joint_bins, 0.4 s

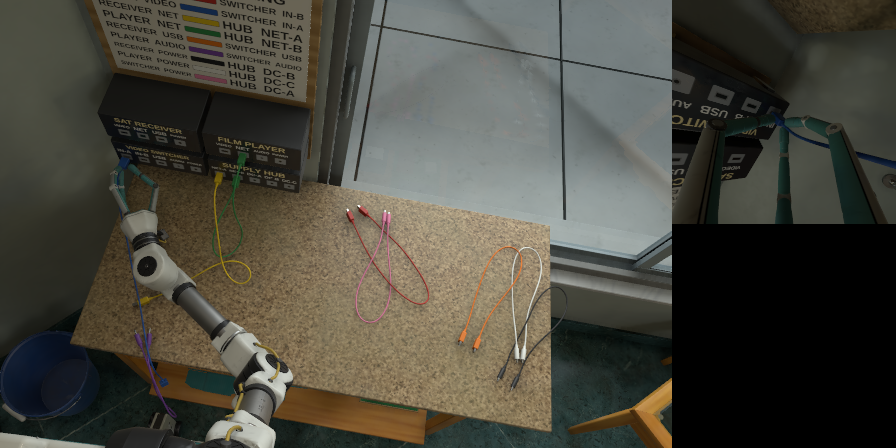R joints 31 7 -62 69 -75 -23 17, 699 210 180, 86 51 -5, -51 86 0, 13, tips 0 -22 199, 7 4 200, -7 4 200. Torso joints 451. Base. Camera 17 -293 1419, 45 -3 -89, 11 -99 8

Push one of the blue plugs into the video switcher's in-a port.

121 104 130 110 118 83 122 0 128 128 128 135 129 130 119 129 131 128 128 128 128
